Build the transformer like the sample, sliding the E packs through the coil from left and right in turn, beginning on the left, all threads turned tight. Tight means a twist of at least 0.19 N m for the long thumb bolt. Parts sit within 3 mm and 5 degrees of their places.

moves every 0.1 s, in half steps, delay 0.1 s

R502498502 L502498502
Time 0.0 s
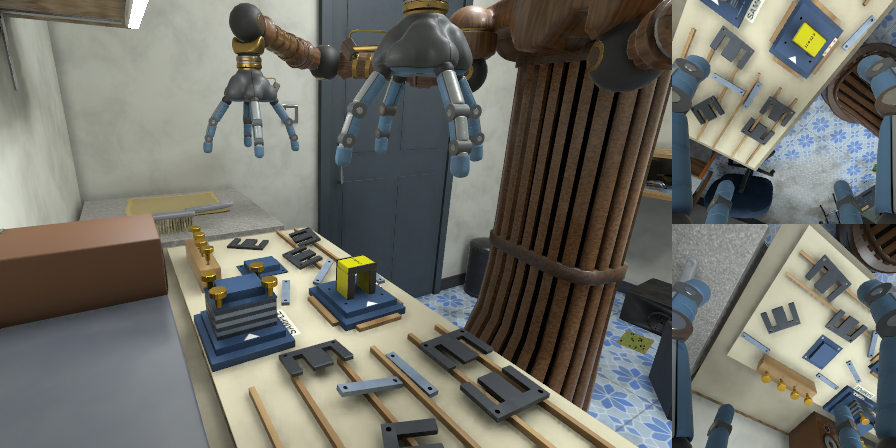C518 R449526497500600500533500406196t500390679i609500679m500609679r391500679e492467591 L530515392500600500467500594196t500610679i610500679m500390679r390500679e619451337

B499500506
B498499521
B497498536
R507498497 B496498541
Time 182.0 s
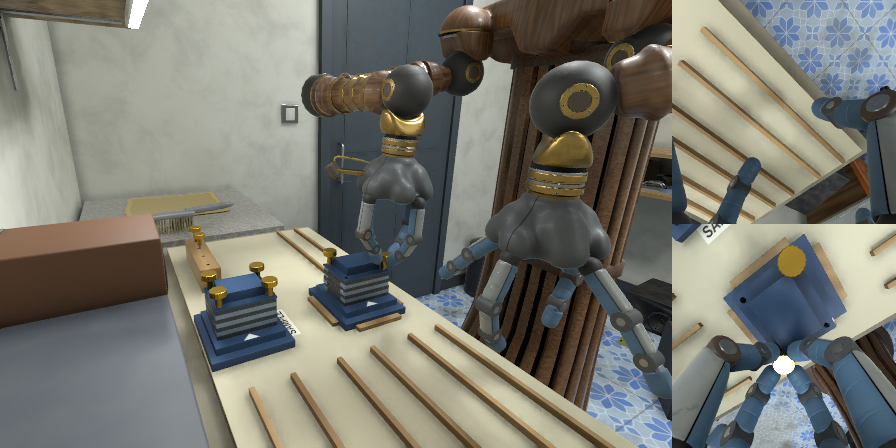C518 R525564413491600502591507541020t500480678i520499678m500519678r481500678e494495510 L565567359500600500587500549088t500554679i646500658m500446679r354500657e663468335

R501498504493592505500e508520491
R501498504491594502500
R501498504491594502500e507522495
R501498504491594502500
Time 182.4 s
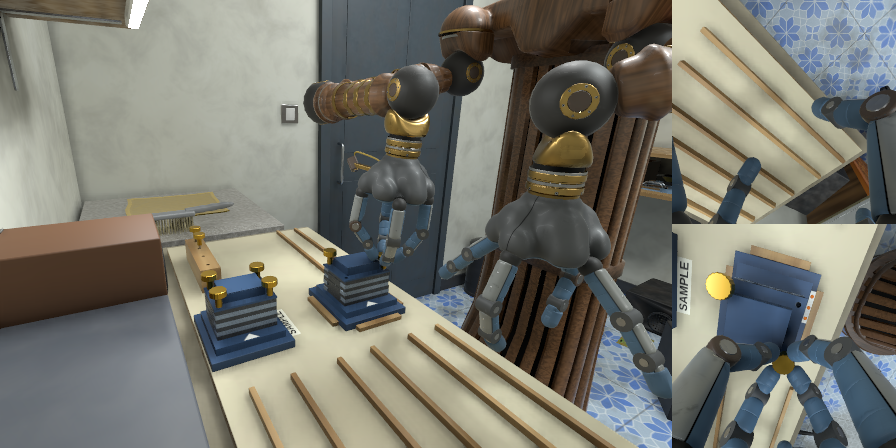C518 R525564413491600502597509480020t500480678i520499678m500519678r480500678e495500510 L565567359500600500587500549088t500554679i646500658m500446679r354500657e663468335

R501498504493592503500
R501498504493594503500e509524494
R503498505491596504500t500510494i487502493m500489494r513499493
R501498504491598504500
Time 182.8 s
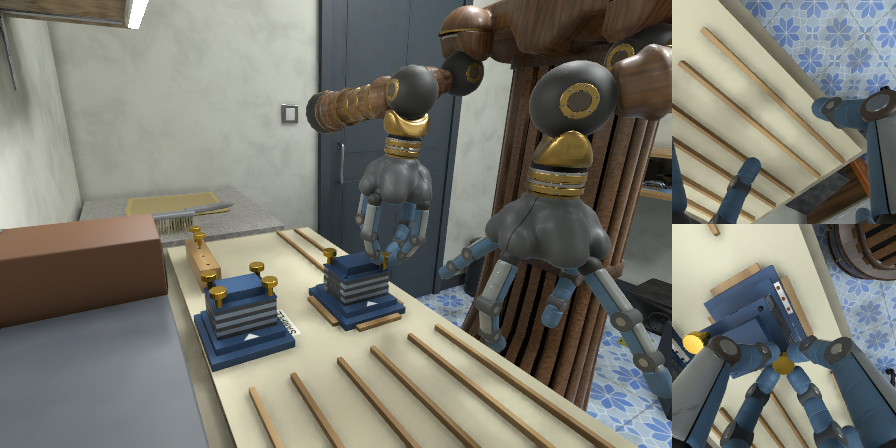C518 R525564413491600503559508420020t500480678i519499678m499519678r480500679e497506509 L565567359500600500587500549088t500554679i646500658m500446679r354500657e663468335

R501498504491598502500e511528496
R501498504491598502500
R501498504491598504500
R501498504491598504500e515532495
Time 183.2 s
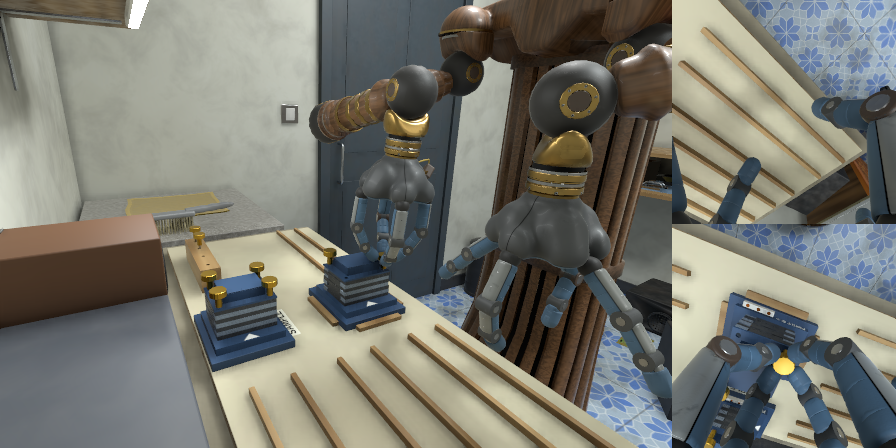C518 R525564414491600503489502401020t500481677i519500678m499520678r480500679e500514509 L565567359500600500587500549088t500554679i646500658m500446679r354500657e663468335

R501498504491598504500
R501498504491598504500i488500494m500486493r513497493
R501498504489598504500e518534493
R501498504489598504500
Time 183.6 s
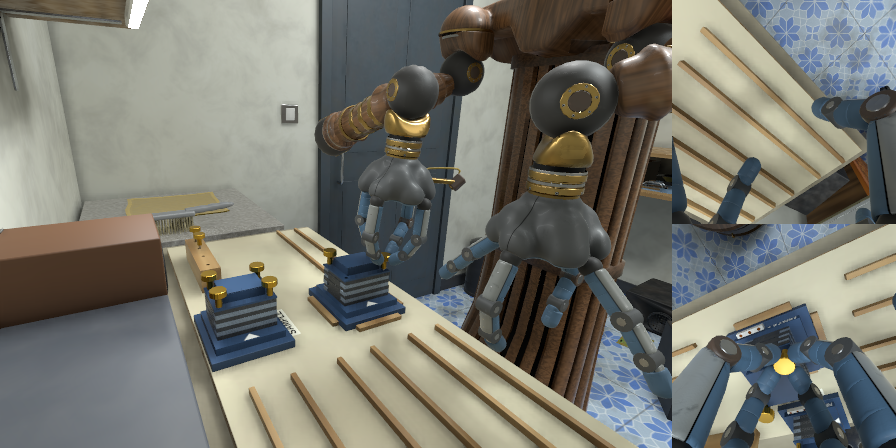C518 R525564414491600503424495435020t500482677i519500678m499521679r480501679e503521508 L565567359500600500587500549088t500554679i646500658m500446679r354500657e663468335

R501498504491596502500
R501498504491594502500e522528490
R501498504491592504500e511512494
R501498504491592504500t500507496i486501493e503502494
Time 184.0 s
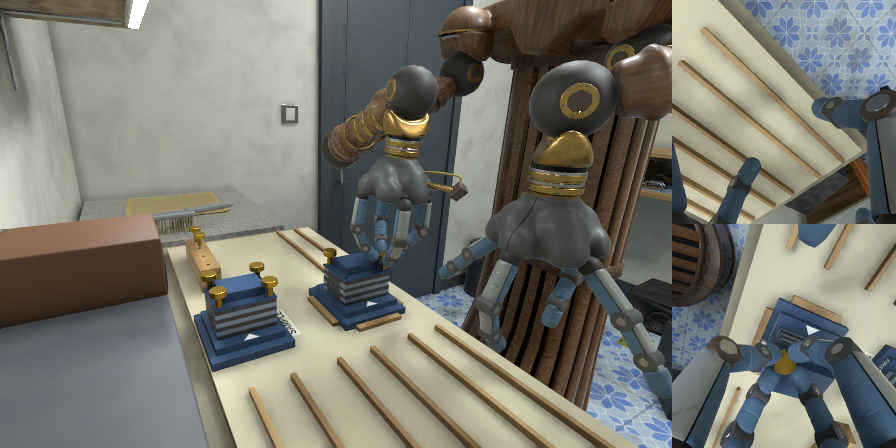C518 R525564414491600503400491503020t500482677i520500678m500521679r481500678e507528507 L565567359500600500587500549088t500554679i646500658m500446679r354500657e663468335

R501498504491594504500e501498496
R501498504491594504500e501496496
R501498504493576503500e501496496
R501498504496538501500
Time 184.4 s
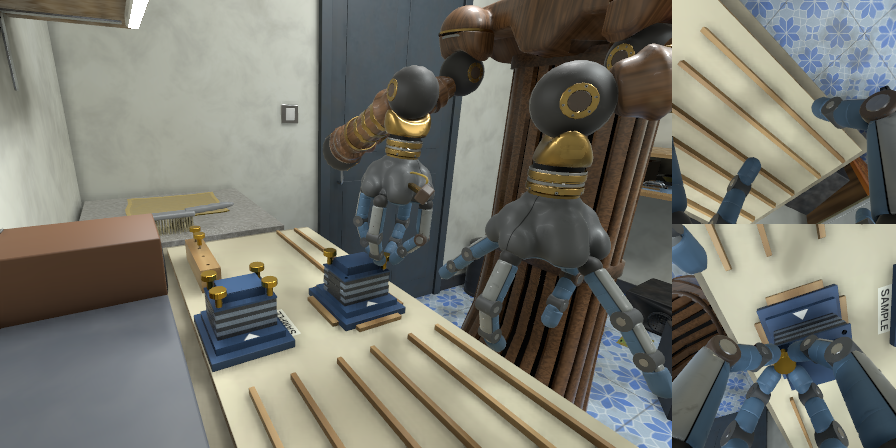C518 R525564414491600503430491571020t500481677i520499679m501520679r481500678e507528507 L565567359500600500587500549088t500554679i646500658m500446679r354500657e663468335

Ri485503492m497486492r511498494
hold
hold
Rt500504498i492501496m499492496r506499497
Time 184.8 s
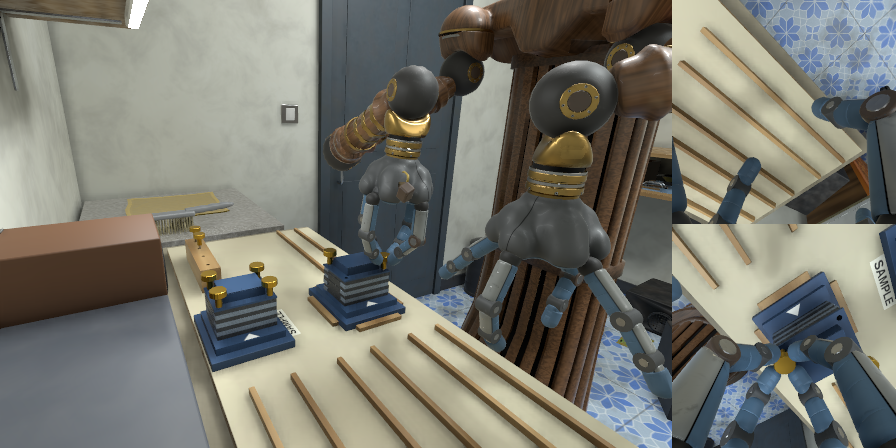C518 R525564413491600502433492574020t500481677i520499679m500520678r481500678e507528507 L565567359500600500587500549088t500554679i646500658m500446679r354500657e663468335

Rt500501500i499500500m500499500r501500500
Rt500499500i501500500m500501500r499500500
R501498504t500498500i501500500m500502500r498500500
Rt500498499i502500499m500502499
Rt500498500m500503500r497500500
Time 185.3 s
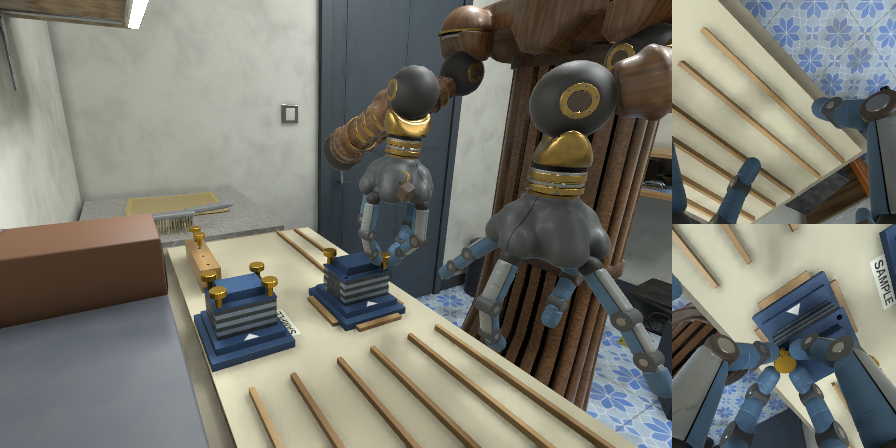C518 R525564414490600503433492574025t500478677i523499679m501522678r479500678e507528507 L565567359500600500587500549088t500554679i646500658m500446679r354500657e663468335

Rt500494500i506501499m500506500r494500500
Rt500494501r493500501
Rt500496501
Ri502500501m499502500
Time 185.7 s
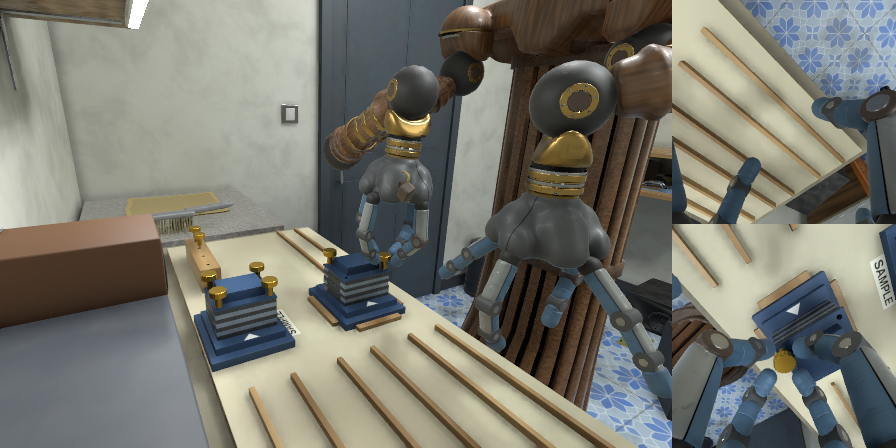C518 R525564414490600503433492574036t500472678i528500678m501528679r473500678e507528507 L565567359500600500587500549088t500554679i646500658m500446679r354500657e663468335

R500490502t500499501
R499474504500498500500e487474493
R482462511502488500500r499500500e466444506
R448458525502468498500e443412532
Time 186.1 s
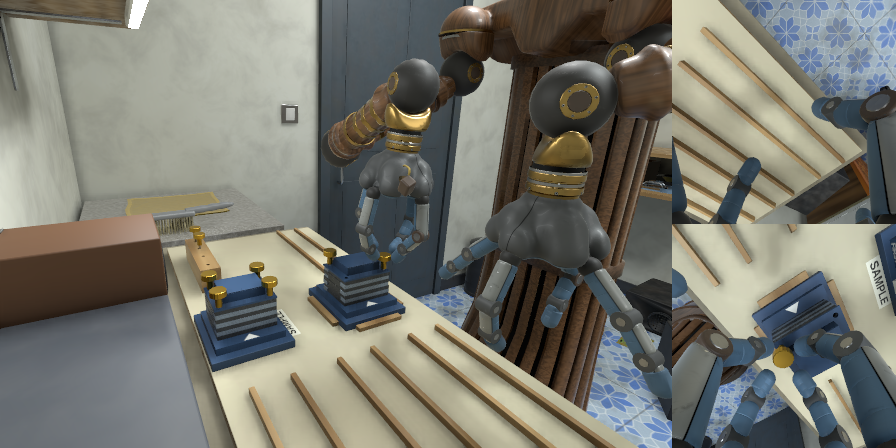C518 R524560414490599503430491571038t500471679i529500679m500528679r472500679e504522508 L565567359500600500587500549088t500554679i646500658m500446679r354500657e663469335

R416466537505450497500e427384559
R393482547505436495500e429370574
R387494549505432495500e443370577
R387496548505432495500e460396568
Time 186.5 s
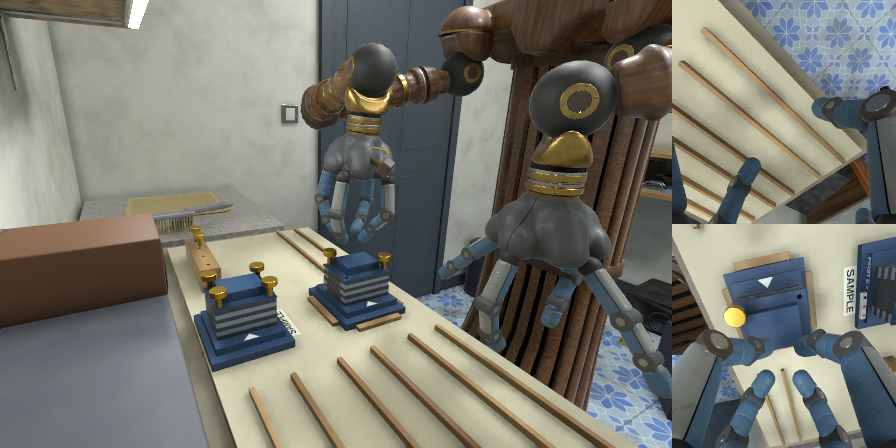C518 R499555424491600503404491527038t500471679i529500679m500528679r471500679e489495523 L565567359500600500587500549088t500554679i646500658m500446679r354500657e663468335

R391496546505434495500e477444555
R394498545505436495500e487478548
R394498545503436496500e490486541
R393498547502434498500
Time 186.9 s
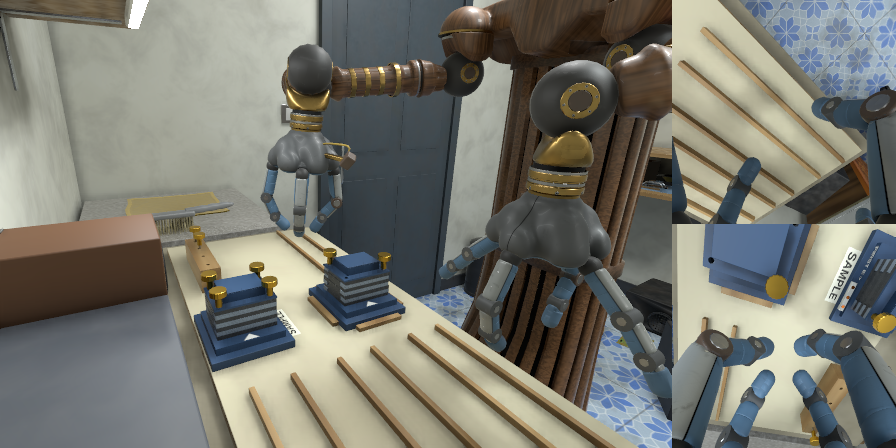C518 R479555432493600502402494484038t500471679i529500679m500528679r471500679e485486535 L565567359500600500587500549088t500554679i646500658m500446679r354500657e663468336

R395498547502434498500
R398498544504436499500
R400498542504438499500e498488512
R400498542502438498500e498486510
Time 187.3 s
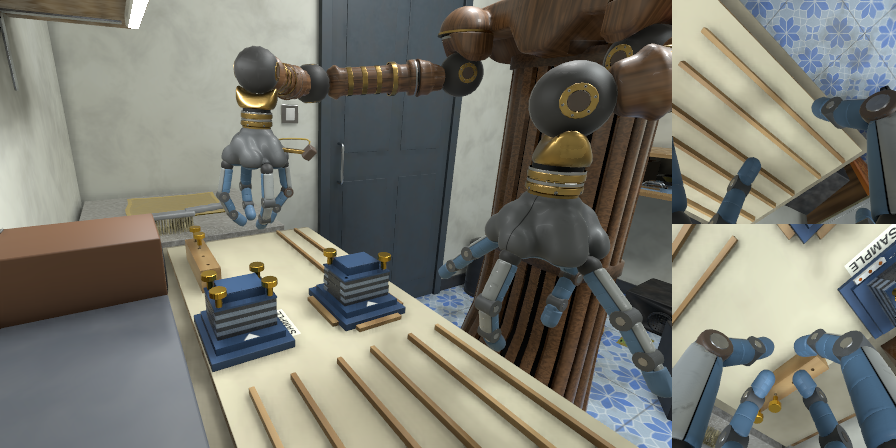C518 R453555442495600502425497434038t500471679i529500679m500528679r471500679e484485542 L565567359500600500587500549088t500554679i646500658m500446679r354500657e664468336

R400498544502436500500e498490502
R402500542502438500500e499494494
R405506541502440500500
R416514537502446500500
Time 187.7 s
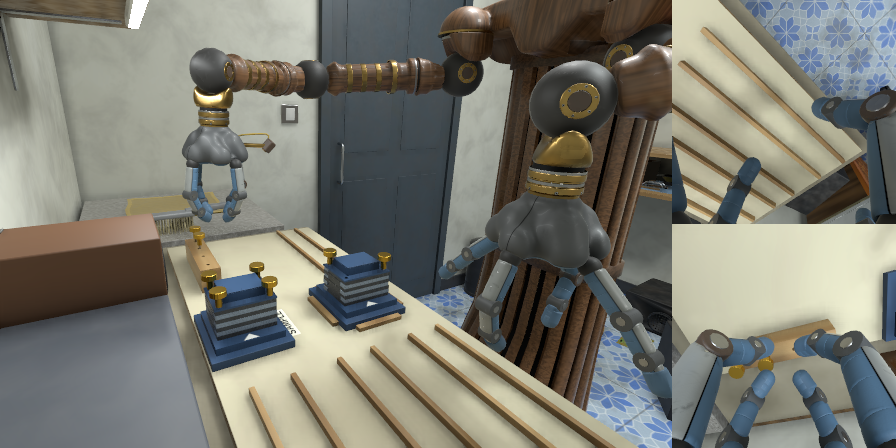C518 R433556450496600501458499409038t500471679i529500679m500528679r471500679e484483543 L565567359500600500587500549088t500554679i646500658m500446679r354500657e664469336

R449526523502466500500
R482532509502486502500
R500520502
hold
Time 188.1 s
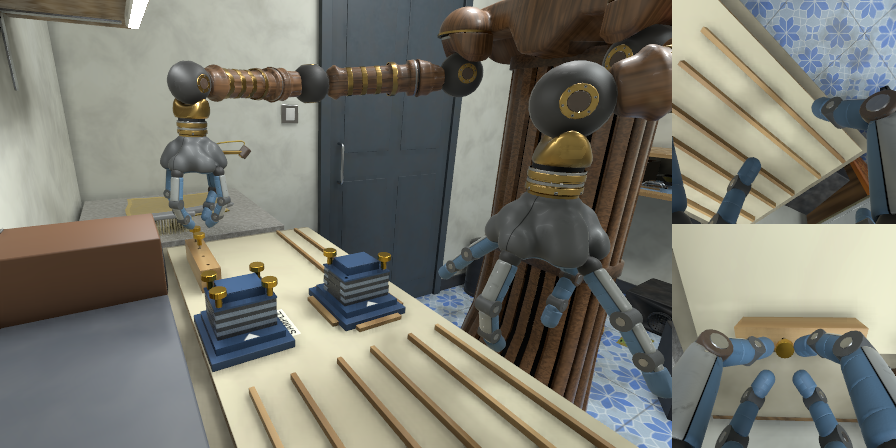C518 R426562452496600501473500404038t500471679i529500679m500528679r471500679e484486541 L565567359500600500587500549088t500554679i646500658m500446679r354500657e664469336

hold
hold
R500514502e505506487
R500530502e505514485
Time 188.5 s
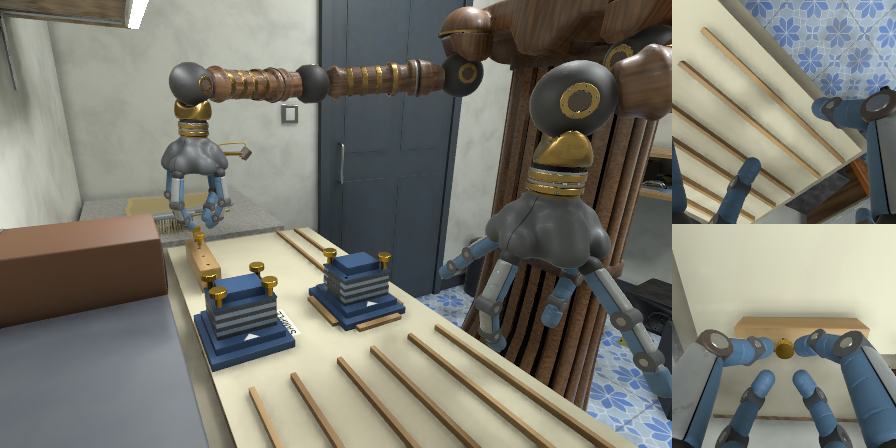C518 R426563452496600502473500404038t500471679i529500679m500528679r471500679e484486541 L565567359500600500587500549088t500554679i646500658m500446679r354500657e664468335

R502536502498500500500e504520489
R502532502e504520491
R499514504
hold
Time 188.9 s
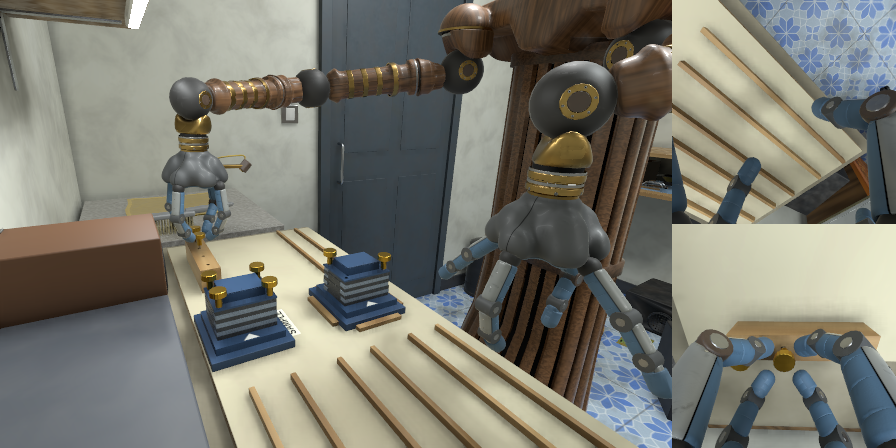C518 R425569452496600501472500404038t500471679i529500679m500528679r471500679e485489540 L565567359500600500587500549088t500554679i646500658m500446679r354500657e663468335

hold
Rt500503500i497500500m500498500r502500500
Rt500509500i491500500m500492500r508500500
Rt500512500i487500500m500489500r511500500
Rt500512500i487500500m500488500r512500500
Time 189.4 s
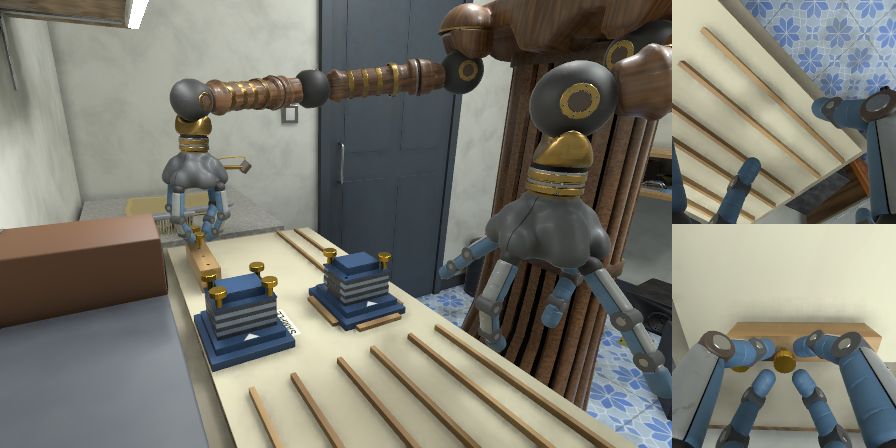C518 R425569452496600501473500404028t500477679i524500680m500524679r475500679e485489540 L565567359500600500587500549088t500554679i646500658m500446679r354500657e663468335

Rt500503500i493500499m500495500r505500500
Rt500504497i494500496m501495497r504500497
Rt500509494i487500492m501488492r511500493
Rt500513492i481500488m501482489r517500489
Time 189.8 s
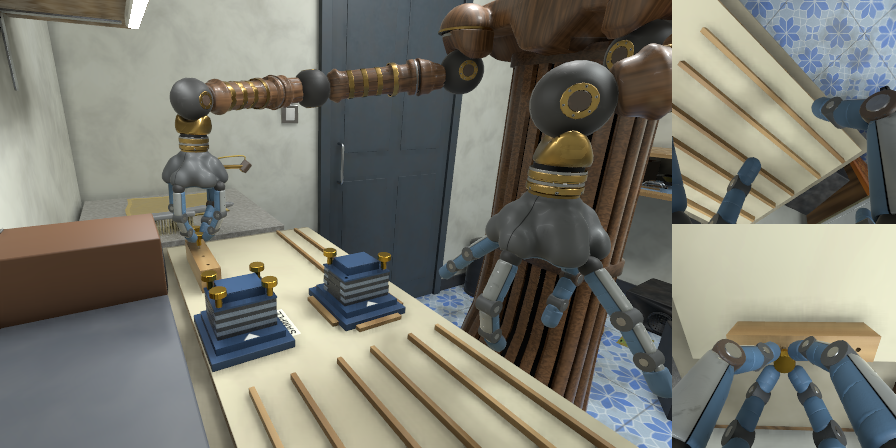C518 R425569452496600501473500404020t500481679i520500680m499521680r480500679e485489540 L565567359500600500587500549088t500554679i646500658m500446679r354500657e663468335

Rt500513493i480500489m501480489r518500490
Rt500513493
Rm501481489r517500491
Ri481500489
hold
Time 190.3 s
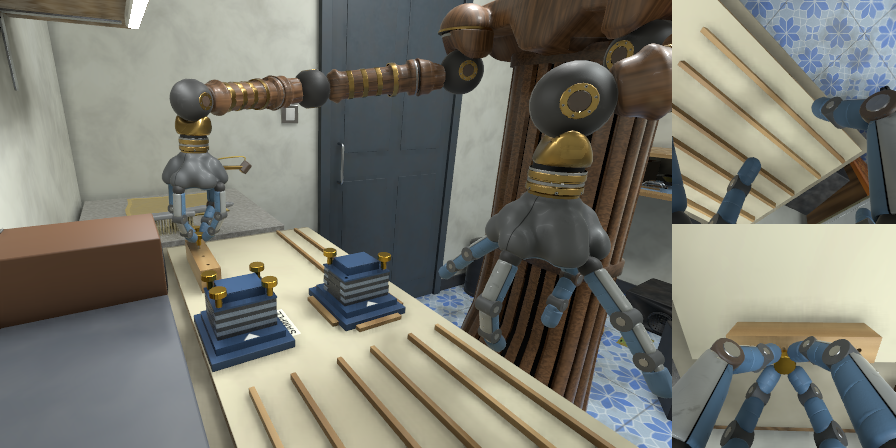C518 R425569452496600501473500404019t500482679i519500680m499521679r481500678e485489540 L565567359500600500587500549088t500554679i646500658m500446679r354500657e663468335

hold
R502496502
R504490503
R504482503
R504474503
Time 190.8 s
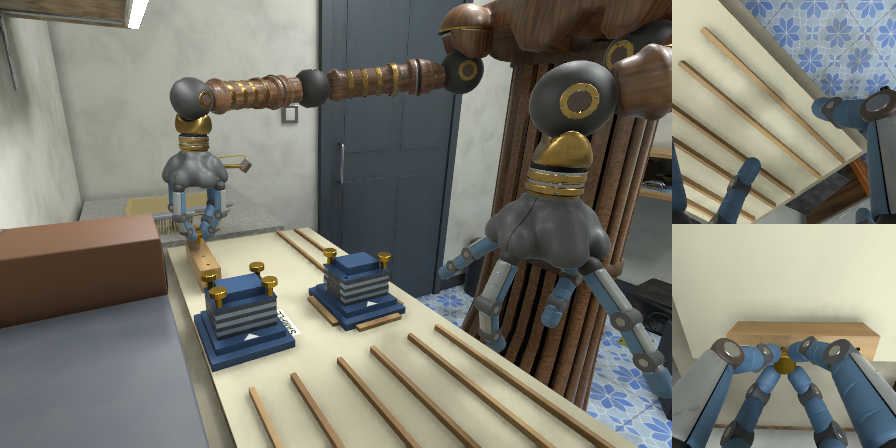C518 R426567452496600501473500404019t500482679i519500680m499521679r481500678e484488541 L565567359500600500587500549088t500554679i646500658m500446679r354500657e663468335

R504462503
R504452503
R502448502
R506452501500498500500
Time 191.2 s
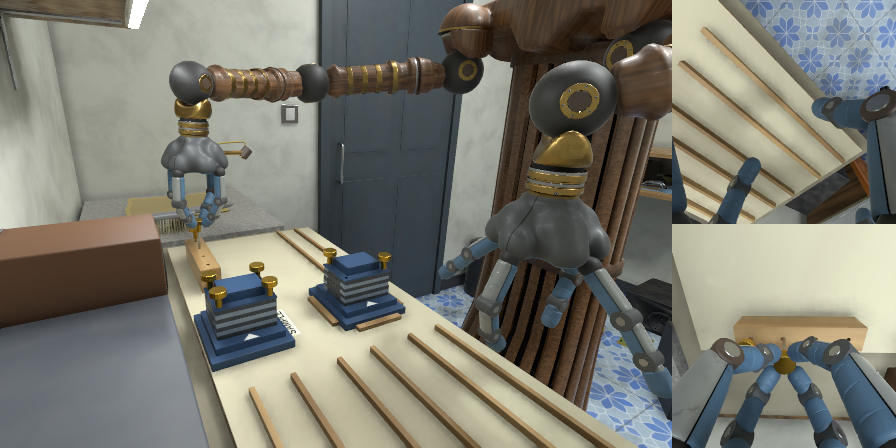C518 R426558452495600501473499404019t500482679i519500680m499521679r481500678e484484542 L565567359500600500587500549088t500554679i646500658m500446679r354500657e663468335

R515466497500486500500e499480494
R527478487502472500500r517501491e500484488
R552484471502446498500e501492484
R573486457503422496500e502494478
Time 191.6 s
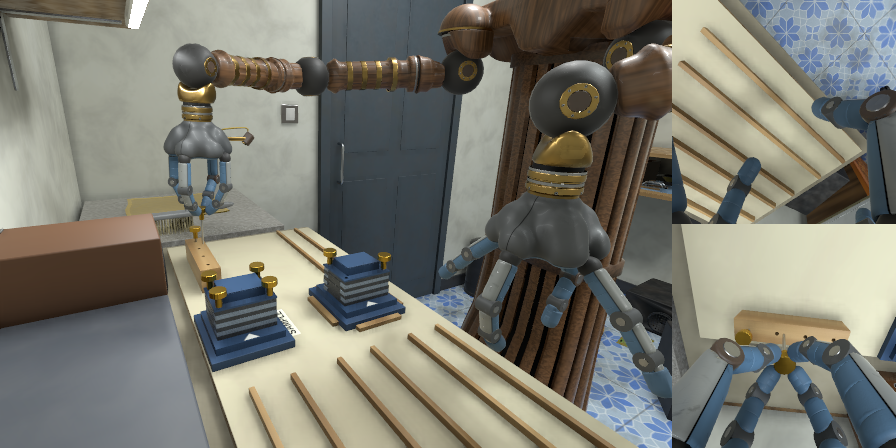C518 R435552447496600501504501400019t500482679i519500680m499521679r481500679e484480542 L565567359500600500587500549088t500554679i646500658m500446679r354500657e663468335

R584484453505412497500e505496476
R587482451505408497500e505492473
R587484451503406496500e504494466
R587484451503406496500e506494467
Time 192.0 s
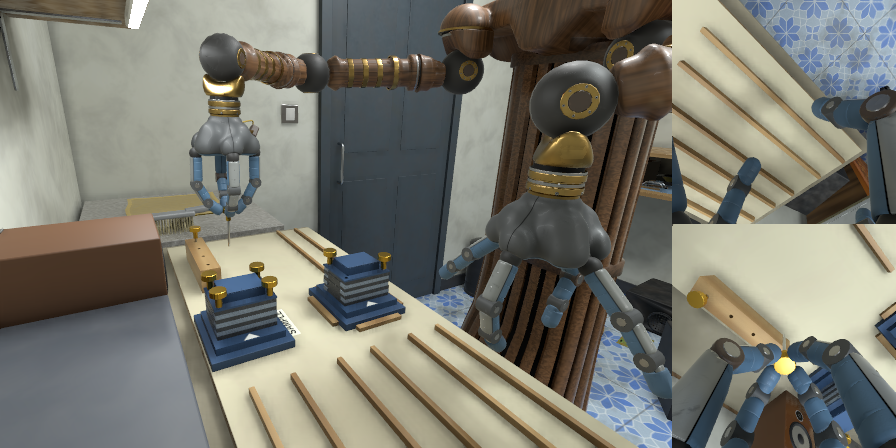C518 R451549437497600501561503421019t500482679i519500680m499521679r481500679e484478537 L565567359500600500587500549088t500554679i646500658m500446679r354500657e663468335

R587486451501406496500e507498465
R587488450501406496500e508494459
R587492451502408498500
R589492450502408498500
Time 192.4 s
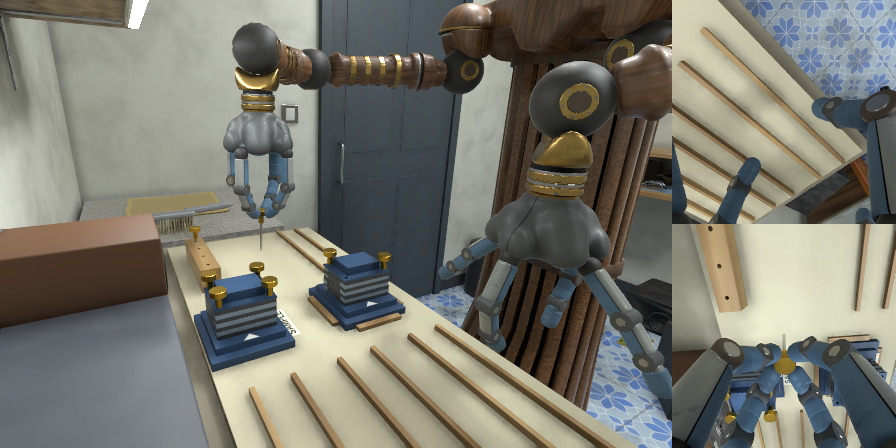C518 R473547424498600501599502490019t500482679i519500680m499521679r481500679e486477529 L565567359500600500587500549088t500554679i646500658m500446679r354500657e663468335

R587494451500406498500e512500447
R587498451501406496500e516500448
R587496451501408496500e517502444
R587498451498408498500e518504447
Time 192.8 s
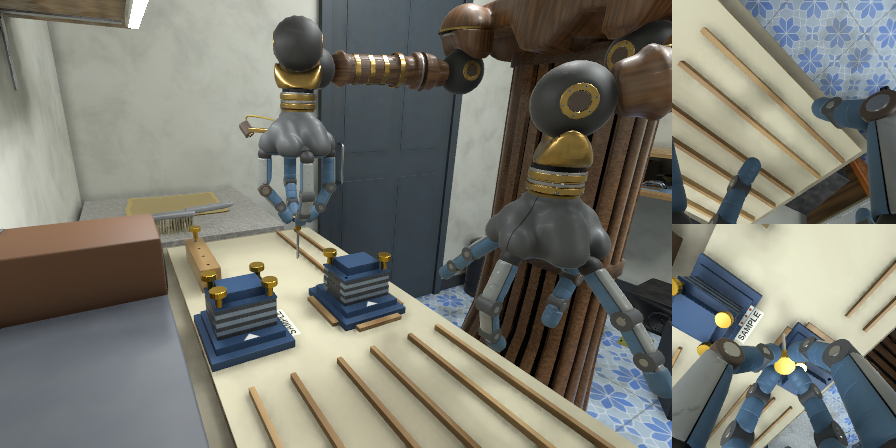C518 R490547414499600501586500551019t500482679i519500680m499521679r481500679e489476519 L565567359500600500587500549088t500554679i646500658m500446679r354500657e663468335

R584500455498410498500e519504445
R578494456498416498500e523498445
R559504471500438498500
R534506484498464500500
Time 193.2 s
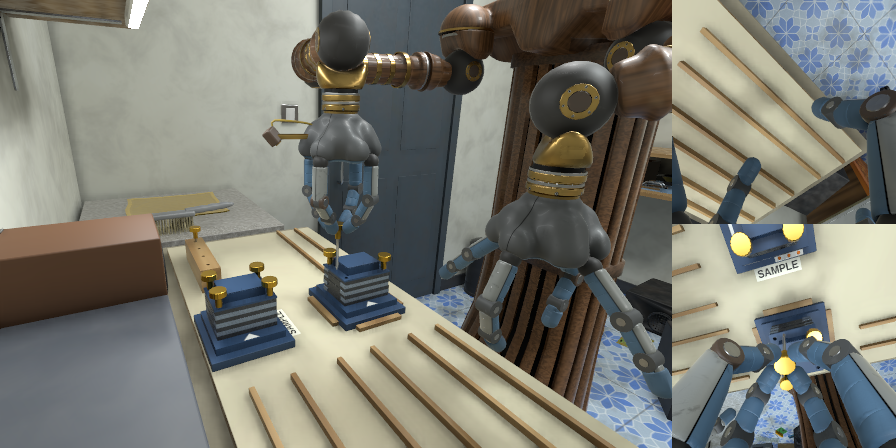C518 R506547405500600501542499591019t500482679i519500680m499521679r481500679e493476508 L565567359500600500587500549088t500554679i646500658m500446679r354500657e663467335

R513508496498484500500
Ri481499489m502481490r517502491
hold
hold
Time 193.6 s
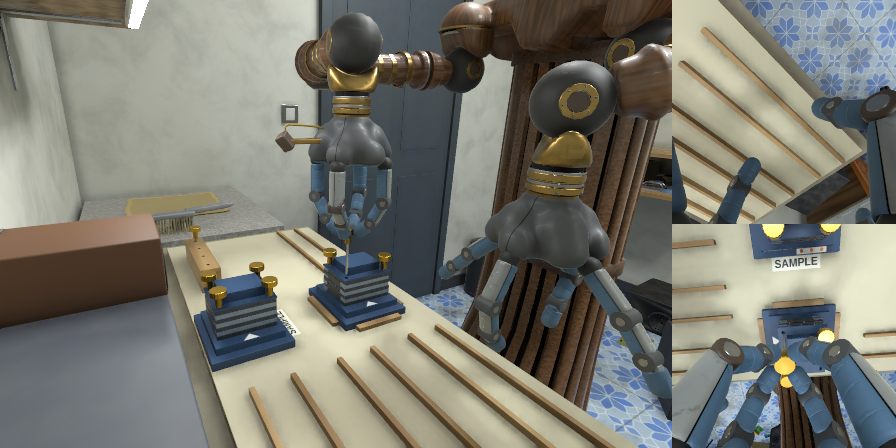C518 R507548404500600500535500594019t500482679i519500680m500521679r481501678e493477508 L565567359500600500587500549088t500554679i646500658m500446679r354500657e663467335

R504500501502500500500
R504504499
R502504500502500500500
R500504502
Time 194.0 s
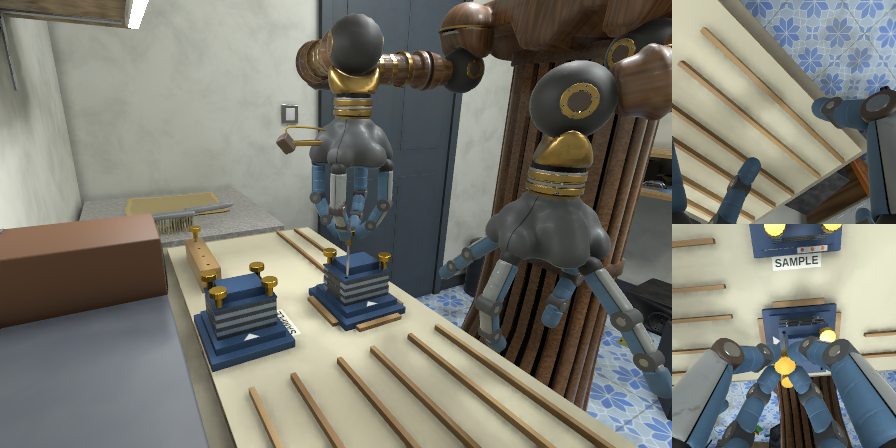C518 R508549403500600502535499594019t500482679i519499680m500521679r481501678e494478506 L565567359500600500587500549088t500554679i646500658m500446679r354500657e663467335

R501504504
R501506504
R502506502
R502504502i480501489m501480489r516501491
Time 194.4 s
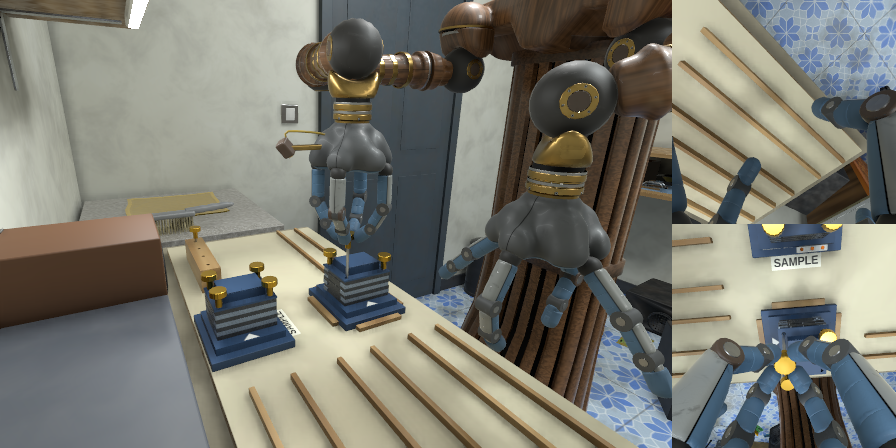C518 R508551403500600502535498594019t500482679i519499680m500521679r481501678e494479506 L565567359500600500587500549088t500554679i646500658m500446679r354500657e663467335

R502502502
hold
hold
hold
R501506504t500511494i481500489m501481489
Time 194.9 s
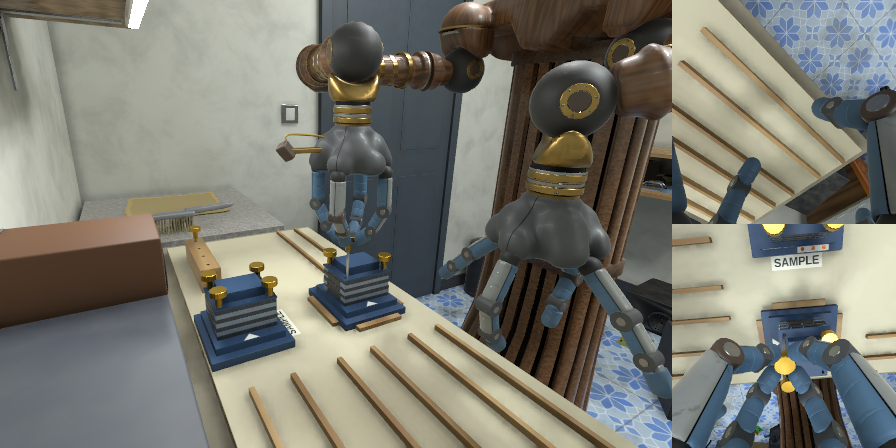C518 R508551403500600502535498594019t500482679i519500680m500521679r481501678e494479506 L565567359500600500587500549088t500554679i646500658m500446679r354500657e663467335

R501518504i482500490m501482490r515500492
R502526502r514500492
R502528502i482501490
R502528502t500510494i483501490e503512494
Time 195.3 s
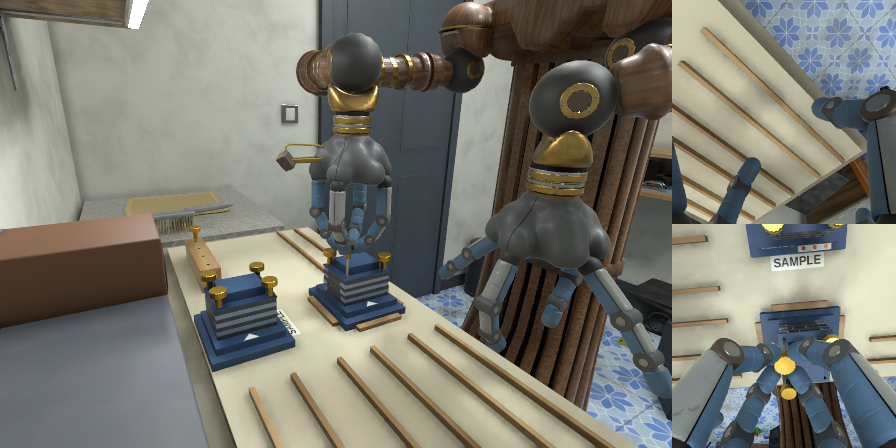C518 R508557403500600502535498594019t500482679i519500680m500521679r481500678e494482506 L565567359500600500587500549088t500554679i646500658m500446679r354500657e663467335

R501528504t500510495r514501493
R502522502
R502518502
R501514504
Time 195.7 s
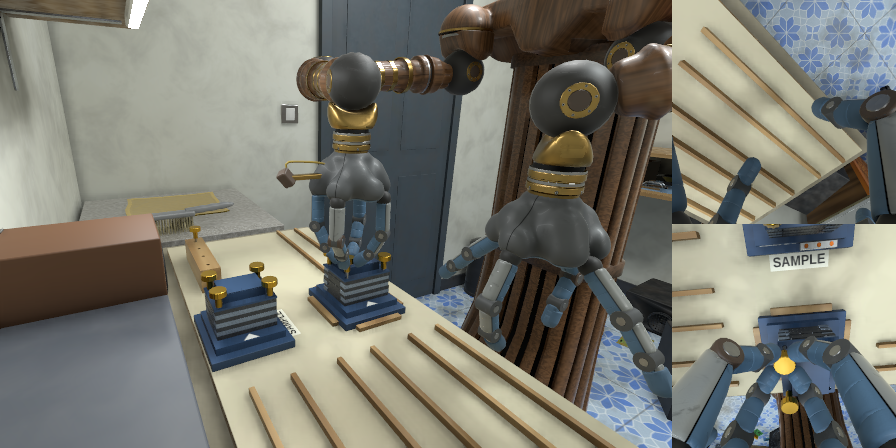C518 R508562403500600502535498594020t500482679i519500679m500521679r480500679e494485506 L565567359500600500587500549088t500554679i646500658m500446679r354500657e663468335

R501508504500508500500
R502502502502542500500
R504500503504578501500e509506487
R503500505506594501500
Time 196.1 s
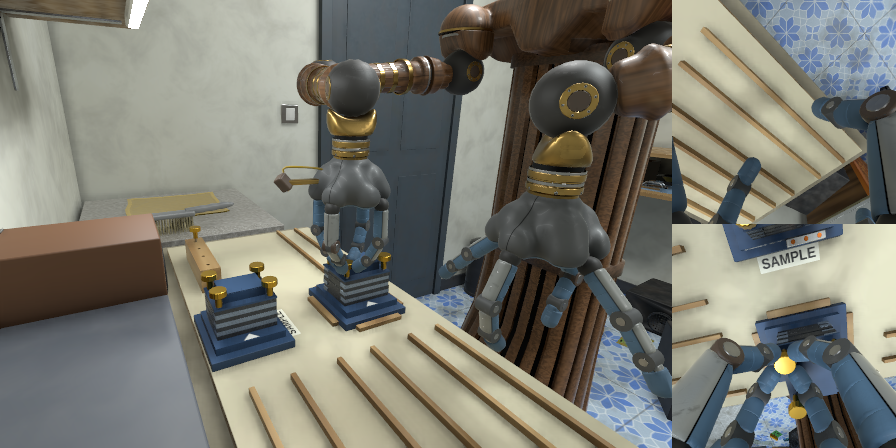C518 R508564403501600503562497578020t500481679i520499679m501520679r481500678e495486505 L565567359500600500587500549088t500554679i646500658m500446679r354500657e663468335

R503500505507598503500e510502480
R503500505509598504500
R503500505509598504500i483502491m500483491r512500493e512506478
R503500505507596505500
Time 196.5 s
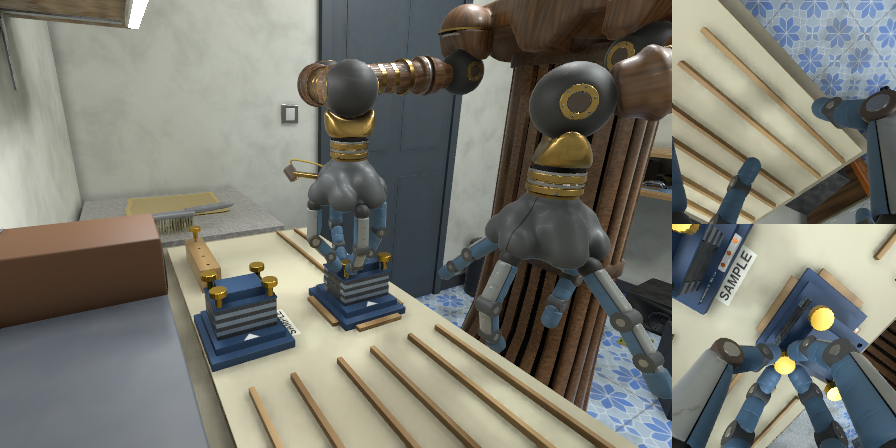C518 R507564403502600508599497515019t500481679i520499680m501520679r481500678e496487502 L565567359500600500587500549088t500554679i646500658m500446679r354500657e663468335

R505500507505594507500e507506487
R505498507505592507500
R505498505503592507500e504502491
R503500505503594507500
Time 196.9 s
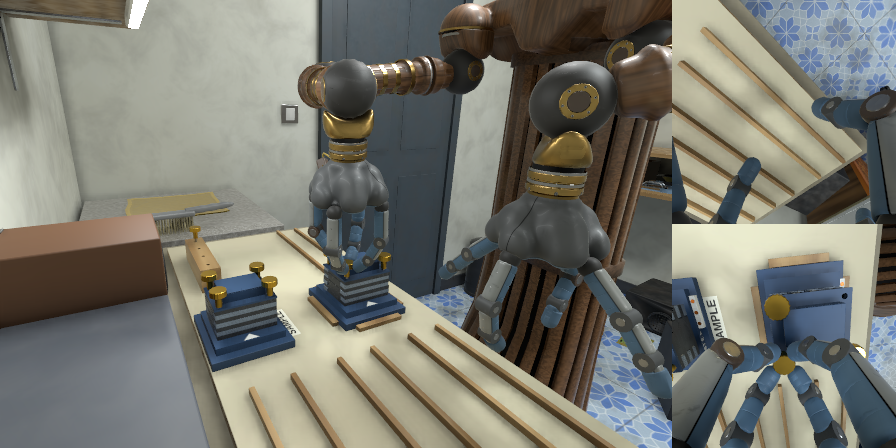C518 R507564404502600509580503440019t500481679i520499680m500520679r481500678e497487502 L565567359500600500587500549088t500554679i646500658m500446679r354500657e663468335

R503498505503594507500
R503498505504592509500e506502489
R503500505504592509500
R503498505502594509500e503502493
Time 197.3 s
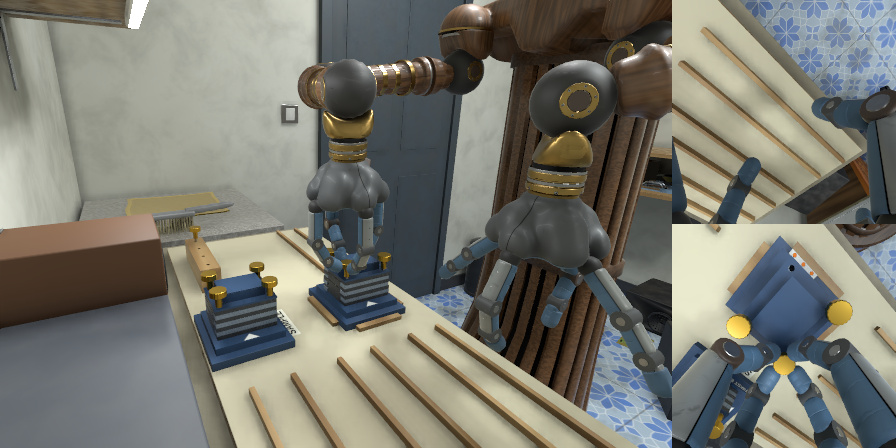C518 R508564404502600509529508405019t500481680i519499679m500520678r480500678e497488502 L565567359500600500587500549088t500554679i646500658m500446679r354500657e663468335

R503498505503594507500
R503498505503592507500
R503498505504592509500t500512494i484503491m500485492r513501494e506504491
R503498505504592509500
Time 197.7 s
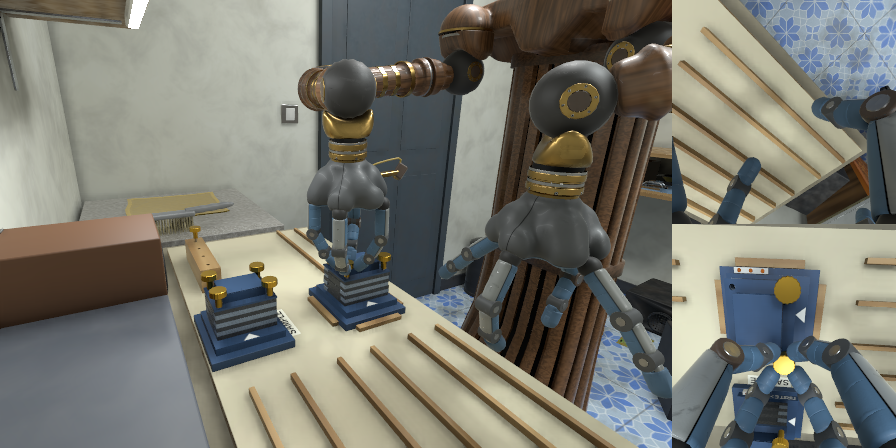C518 R508564404502600509452509413020t500481680i519500679m499520679r480500679e497489502 L565567359500600500587500549088t500554679i646500658m500446679r354500657e663468335

R503498505502594509500e505508493
R501498504502594509500
R501500504503592507500e505506493
R501498504502592509500i484500492m502483492r514501493
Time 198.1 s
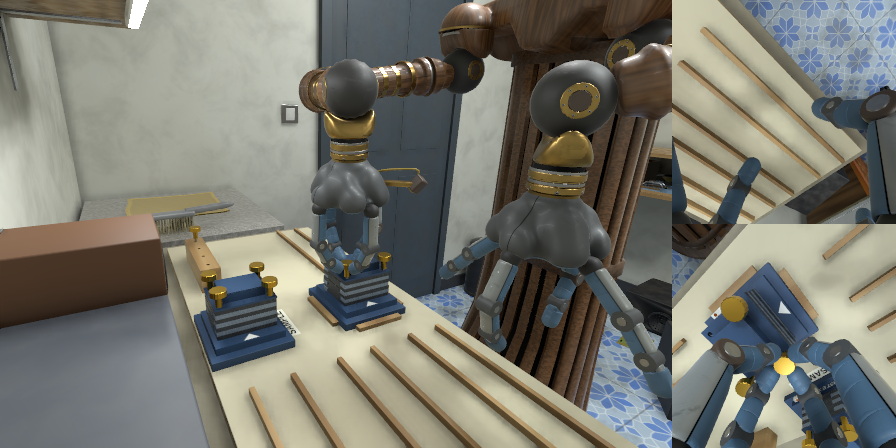C518 R508564404503600509410506458019t500482679i519501679m499521679r480500679e497490502 L565567359500600500587500549088t500554679i646500658m500446679r354500657e663468335

R501498504502592509500e503504493
R501498506502592509500
R501498506502594509500e503506493
R501500506505594507500
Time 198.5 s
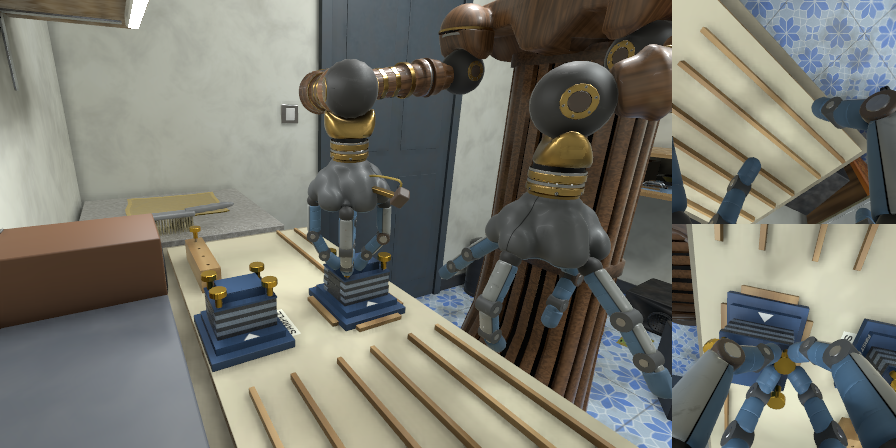C518 R508564403502600509404500527019t500482679i519500679m500521679r480500679e497491502 L565567359500600500587500549088t500554679i646500658m500446679r354500657e663468335

R501500506505592507500
R501498506502592509500e505510493
R501500506502594509500
R501500506503572507500m500482490e503500493
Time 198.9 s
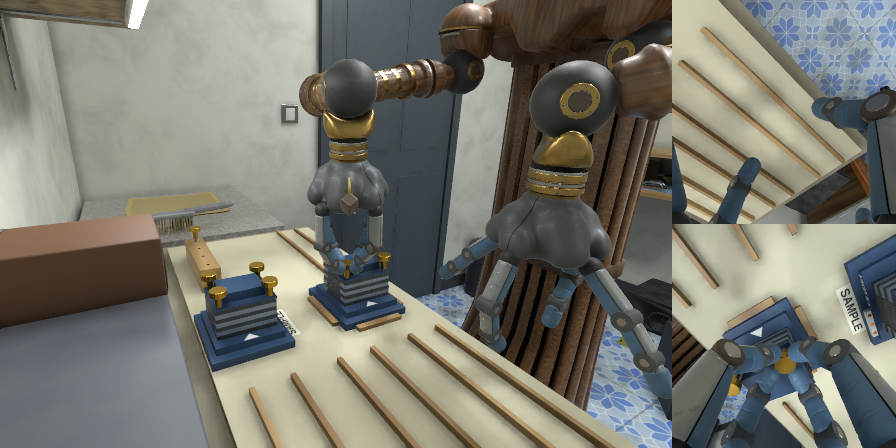C518 R508564403503600509445494583019t500482679i519500679m500521680r480500679e498494502 L565567359500600500587500549088t500554679i646500658m500446679r354500657e663468335

R503498507504534503500
hold
hold
hold
Rt500505497i491500496m500491495r507500496
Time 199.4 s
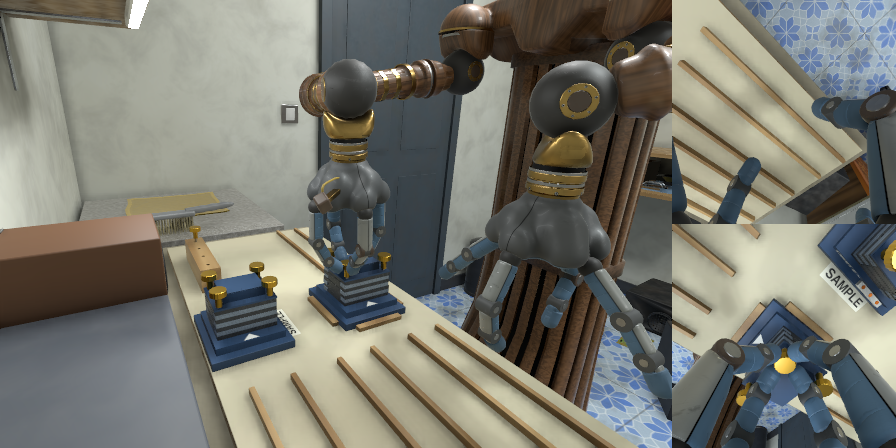C518 R508564403503600509458493590020t500482679i520500680m500521680r480500679e498493502 L565567359500600500587500549088t500554679i646500658m500446679r354500657e663468335

Rt500501500i499500500m500500501r500501500
Rt500499500i501500500m500501500r499500500
R501500506t500499500i501500500m500502500r498500500
Rt500498499i501500499m500502499r498500500
Rt500498499i502501499m500503499r497500499
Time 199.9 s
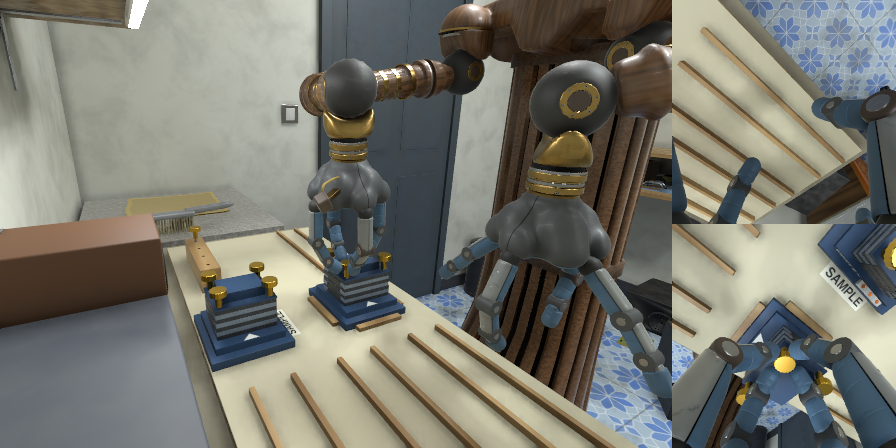C518 R508564404503599510458492590024t500479680i522499680m500523680r478500679e498493502 L565567359500600500587500549088t500554679i646500658m500446679r354500657e663468335

Rt500491499i508501499m500507500r492500500
Rt500490499i509501499m500506500r493500500
Rt500494500i506500500m500504500
Rt500499500i501500500
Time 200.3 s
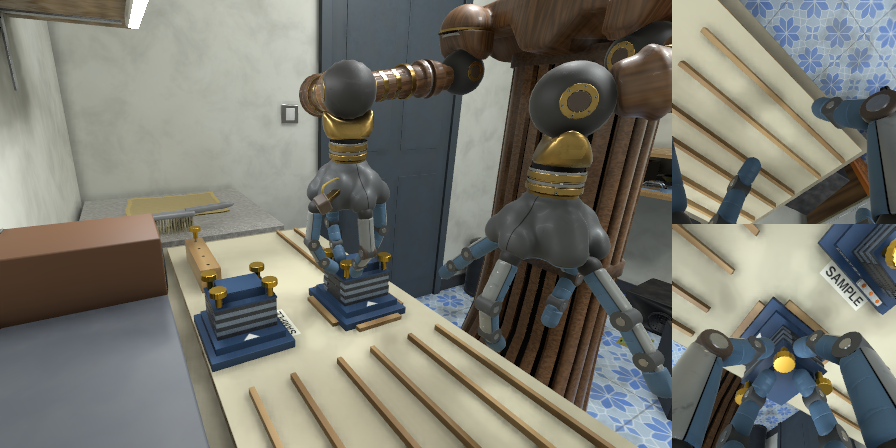C518 R508564404503599510458492590040t500470679i530500679m500529679r472500679e498493501 L565567359500600500587500549088t500554679i646500658m500446679r354500657e663468335

R501488504
R499472506500498500500t500501500
R481462517498484500500t500501500
R452460538496460497500
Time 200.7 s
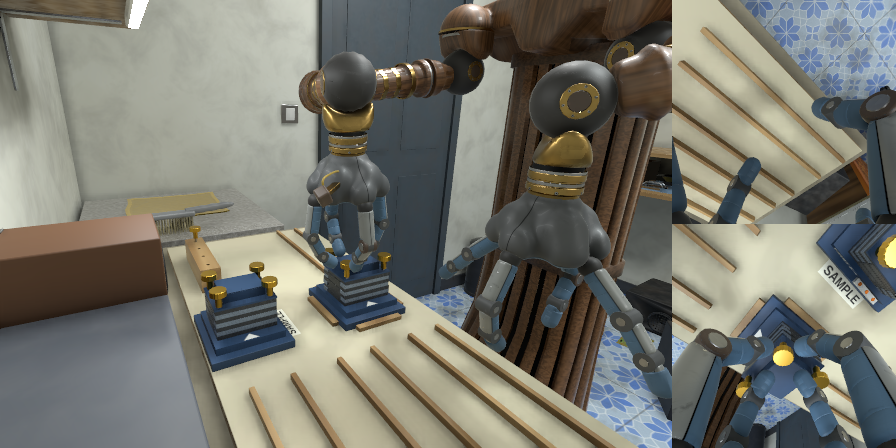C518 R506559405502599510453492588039t500471679i529500679m500529679r471500679e497491503 L565567359500600500587500549088t500554679i646500658m500446679r354500657e663468335

R426468555495442495500e470460551
R412484565495432495500e468454561
R408494568496428497500e474476562
R408498568496426497500e478492559
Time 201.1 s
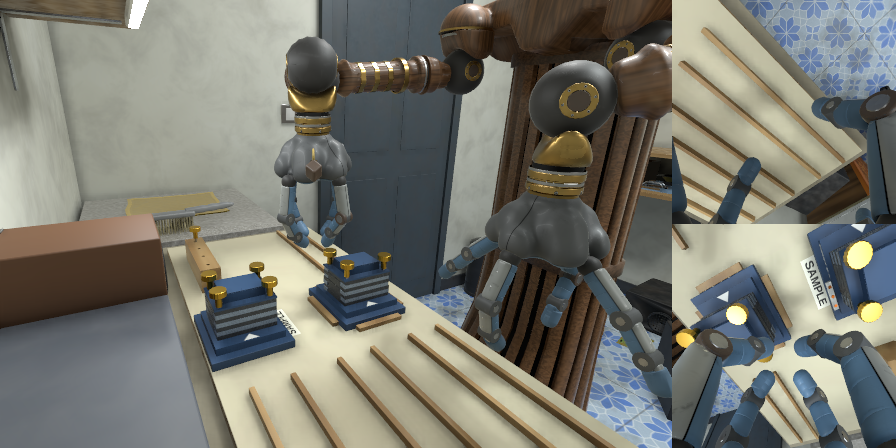C518 R488555418501600507417497555038t500471679i529500679m500529679r471500679e489484518 L565567359500600500587500549088t500554679i646500658m500446679r354500657e663468335

R408498566496426497500e482498560
R410498566496426497500e485500556
R412498567496428497500e487496548
R412498565498430500500e490492543
